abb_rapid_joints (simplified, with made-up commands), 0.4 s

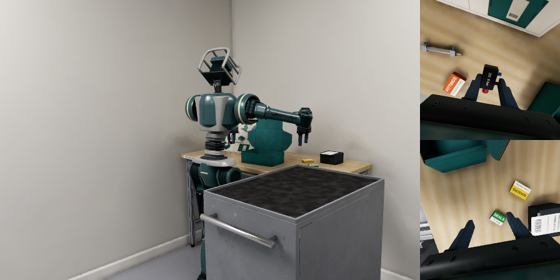R joints 67 52 -65 87 79 -88 -60, 528 -302 167, 9 11 -99, 100 2 9, 71. L joints 79 48 -89 71 -95 81 -152, 545 347 115, 0 0 -100, 9 -100 0, 36. Torso joints 495. Base. Camera -1516 -1424 533, 71 69 -14, 70 -72 -3
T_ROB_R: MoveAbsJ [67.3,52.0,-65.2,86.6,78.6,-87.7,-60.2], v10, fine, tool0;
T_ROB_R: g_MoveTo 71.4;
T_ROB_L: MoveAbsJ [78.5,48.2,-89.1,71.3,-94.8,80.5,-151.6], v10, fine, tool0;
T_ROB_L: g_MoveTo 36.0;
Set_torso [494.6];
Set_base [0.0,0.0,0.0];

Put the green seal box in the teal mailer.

T_ROB_R: MoveAbsJ [70.8,46.9,-70.0,70.7,77.3,-89.0,-98.8], v200, fine, tool0;
T_ROB_L: g_MoveTo 26.2;
Set_base [0.1,-0.1,0.0];
